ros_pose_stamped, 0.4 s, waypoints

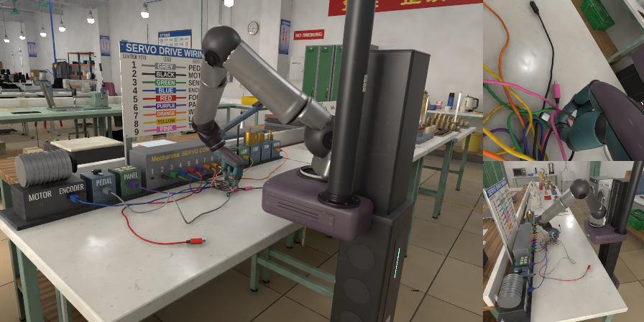R 422 -30 32, 6 3 -100, -81 -58 -7, 0, tips 15 40 124, 16 60 125, 7 44 68, -10 41 61, -22 40 55. Base. Camera -340 811 403, 63 -74 -25, -75 -66 4
pose: {position: {x: 0.4223, y: -0.0301, z: 0.0323}, orientation: {x: -0.890, y: 0.455, z: -0.019, w: 0.029}}
gripper: {position: 0.0000}
thumb: {thumb_x: 0.0145, thumb_y: 0.0400, thumb_z: 0.1236}
index: {index_x: 0.0157, index_y: 0.0597, index_z: 0.1246}
middle: {middle_x: 0.0068, middle_y: 0.0440, middle_z: 0.0681}
ring: {ring_x: -0.0096, ring_y: 0.0411, ring_z: 0.0606}
little: {little_x: -0.0215, little_y: 0.0400, little_z: 0.0551}
base: {forward: 0.0000, left: 0.0000, turn_left: 0.000}

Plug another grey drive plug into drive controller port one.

pose: {position: {x: 0.4166, y: -0.0306, z: 0.0379}, orientation: {x: -0.882, y: 0.471, z: -0.019, w: 0.028}}
gripper: {position: 0.0052}
thumb: {thumb_x: 0.0148, thumb_y: 0.0318, thumb_z: 0.1242}
index: {index_x: 0.0148, index_y: 0.0637, index_z: 0.1252}
middle: {middle_x: 0.0066, middle_y: 0.0437, middle_z: 0.0714}
ring: {ring_x: -0.0096, ring_y: 0.0407, ring_z: 0.0635}
little: {little_x: -0.0210, little_y: 0.0395, little_z: 0.0587}
base: {forward: 0.0001, left: 0.0000, turn_left: 0.000}
